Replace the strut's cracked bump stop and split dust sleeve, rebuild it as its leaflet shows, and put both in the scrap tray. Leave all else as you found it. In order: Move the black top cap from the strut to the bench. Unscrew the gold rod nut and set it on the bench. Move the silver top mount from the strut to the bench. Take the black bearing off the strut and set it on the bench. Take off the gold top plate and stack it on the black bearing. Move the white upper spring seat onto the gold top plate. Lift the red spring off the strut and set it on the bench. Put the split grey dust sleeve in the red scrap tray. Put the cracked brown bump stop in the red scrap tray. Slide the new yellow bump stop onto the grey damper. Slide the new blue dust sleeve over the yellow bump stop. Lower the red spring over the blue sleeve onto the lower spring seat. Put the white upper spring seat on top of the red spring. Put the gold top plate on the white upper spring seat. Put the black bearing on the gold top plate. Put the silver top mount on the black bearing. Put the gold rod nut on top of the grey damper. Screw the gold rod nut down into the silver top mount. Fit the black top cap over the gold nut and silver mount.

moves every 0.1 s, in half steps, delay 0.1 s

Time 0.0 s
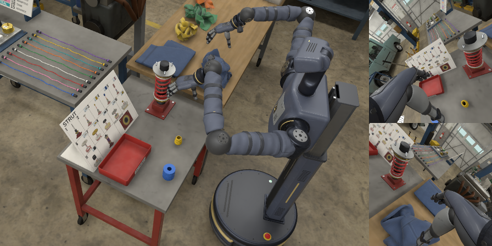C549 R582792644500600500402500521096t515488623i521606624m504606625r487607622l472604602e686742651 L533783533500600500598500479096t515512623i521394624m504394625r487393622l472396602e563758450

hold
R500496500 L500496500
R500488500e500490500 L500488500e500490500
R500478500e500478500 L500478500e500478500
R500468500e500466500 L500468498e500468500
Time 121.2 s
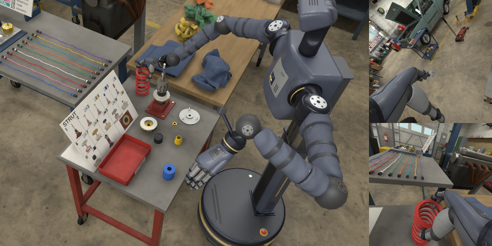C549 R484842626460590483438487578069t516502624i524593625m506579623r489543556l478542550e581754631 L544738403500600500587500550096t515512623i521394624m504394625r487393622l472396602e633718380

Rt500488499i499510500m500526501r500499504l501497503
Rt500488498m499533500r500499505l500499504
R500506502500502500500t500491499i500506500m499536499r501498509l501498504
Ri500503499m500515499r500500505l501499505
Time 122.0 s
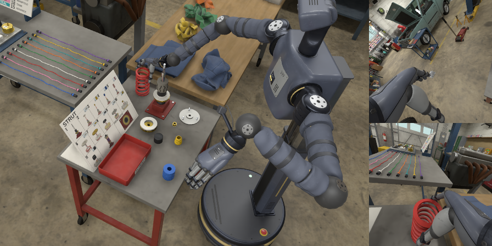C549 R485842627459590483439487578096t515487623i523603625m506610624r490541564l479539558e581754631 L544737403500600500587500550096t515512623i521394624m504394625r487393622l472396602e633718380

R498456498r500499503
R500430500498502500500t500501500r500499500
R502412498498506500500r500500498e515446534
R506402497498508500500r500500498e513446531
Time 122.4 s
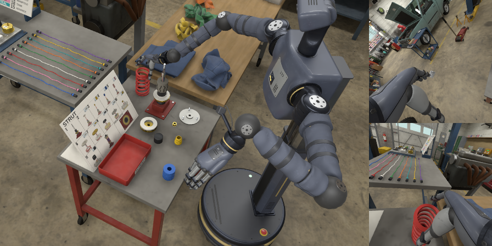C549 R484833626459590483440488579096t515487623i523602625m506606625r490540568l478539560e583749635 L544737403500600500587500550096t515512623i521394624m504394625r487393622l472396602e633718380

R507398493496510500500e519450530
R507398489494512499500e520454526
R511398487496512498500
R514398485496512498500
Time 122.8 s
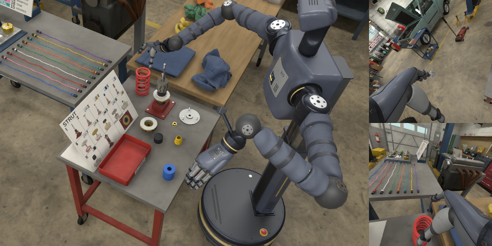C549 R486811625458589484446490583096t515488623i523602625m506606625r490540566l478539559e587738642 L544737403500600500587500550096t515512623i521394624m504394625r487393622l472396602e633718380

R518400480496512500500
R520400476496512500500
R523402474496512500500
R525404472496510500500e505470507
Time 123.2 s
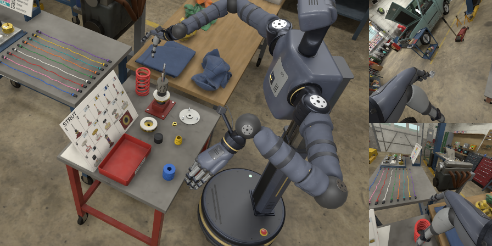C549 R490789621457589485454492588096t515488623i523602625m506606625r490540566l478539559e590731646 L544737403500600500587500550096t515512623i521394624m504394625r487393622l472396602e633718380

R527406467496510500500e502468504
R532408465496512500500
R534408461496512500500
R534410459496512500500
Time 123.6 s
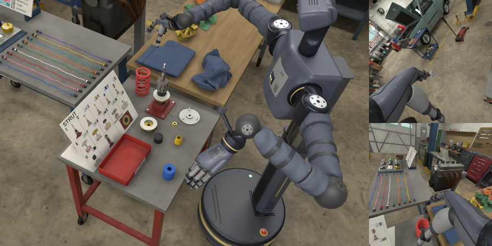C549 R496768614455589487462495592096t515488623i523602625m506606625r490540566l478539559e591725647 L544737403500600500587500550096t515512623i521394624m504394625r487393622l472396602e633718380

R536412457496512500500
R536412457496512500500
R536414457496512500500e474472483
R534422459496512500500e474470483
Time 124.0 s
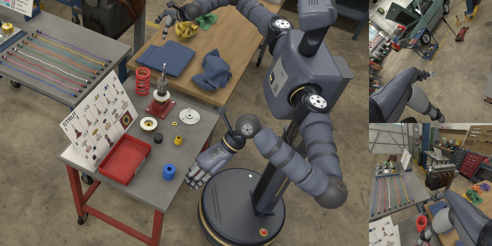C549 R504749605454588488470497595096t515488623i523602625m506606625r490540566l478539559e588721645 L544737403500600500587500550096t515512623i521394624m504394625r487393622l472396602e633718380

R532438463496510502500e477472484
R523468472e485484488
R514490483498504500500e489494491
R505500492e492502495
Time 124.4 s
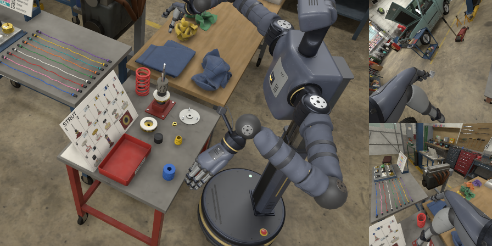C549 R511736598452587489476499597096t515488623i523602625m506606625r490540566l478539559e584715642 L544738403500600500587500550096t515512623i521394624m504394625r487393622l472396602e633718380

hold
hold
hold
hold
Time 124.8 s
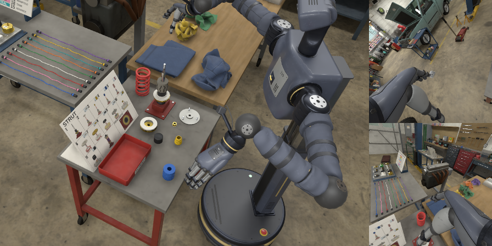C549 R511736597453587489478500597096t515488623i523602625m506606625r490540566l478539559e583715641 L544737403500600500587500550096t515512623i521394624m504394625r487393622l472396602e633718380

R500500500 L500502500
R500506500e500508500 L500508500e498508500
R500518502e500518500 L500518500e498520500
R500530500e500530500 L500528500e498530500
R500538500e500536500 L500538500e500534500
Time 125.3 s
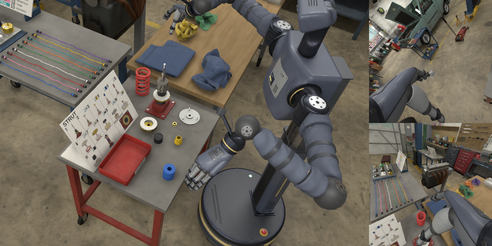C549 R511738597453587489478500597096t515488623i523602625m506606625r490540566l478539559e583717641 L544740403500600500587500550096t515512623i521394624m504394625r487393622l472396602e633720380

R500546500e502540500 L500546500e504536500
R500544500e502540500 L500542500e502538500
R500544500e500542500 L500542500e500542500
R500542500e500542500 L500542502e500544500
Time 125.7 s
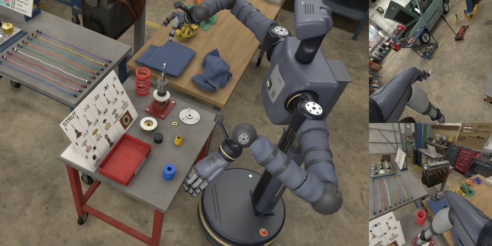C549 R511747597453587489478500597096t515488623i523602625m506606625r490540566l478539559e583726642 L544749403500600500587500550096t515512623i521394624m504394625r487393622l472396602e633728380

R500542500e500542500 L500542500e500544500
R500544500e500544500 L500544500e500544500
R500544500e500546500 L500544500e500544500
R500544500e500546500 L502544500e500544500
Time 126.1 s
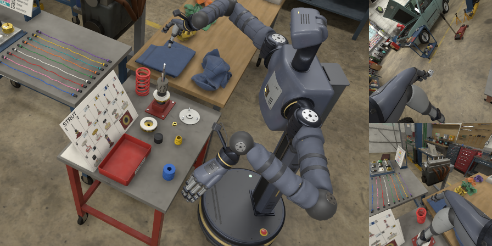C549 R511757597453587489478500597096t515488623i523602625m506606625r490540566l478539559e583735642 L544758403500600500587500550096t515512623i521394624m504394625r487393622l472396602e633737380

R500542500e500544500 L502542500e500546500
R500546500e500546500 L500546500e500546500
R502544500e500546500 L500546500e498544500
R500542500e500542500 L500542500e498542500
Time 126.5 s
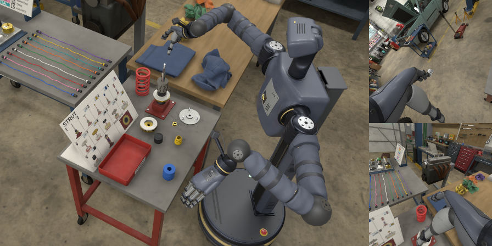C549 R511767597453587489478500597096t515488623i523602625m506606625r490540566l478539559e583745642 L544768403500600500587500550096t515512623i521394624m504394625r487393622l472396602e633747380

R500540500e500540500 L500540500e498540500
R500538500e500538500 L500538500e498538500
R502536500e500536500 L500534500e498536500
R500532500e500534500 L500532500e500534500
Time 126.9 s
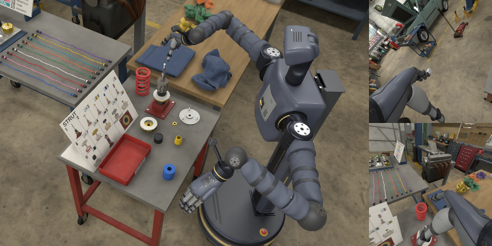C549 R511776597453587489478500597096t515488623i523603625m506606625r490540566l478539559e583754642 L544777403500600500587500550096t515512623i521394624m504394625r487393622l472396602e633756380

R500532500e500534500 L500534500e500534500
R500534500e500536500 L500536500e500536500
R500534500e500536500 L502534500e498536500
R500528500e500532500 L502526500e496534500
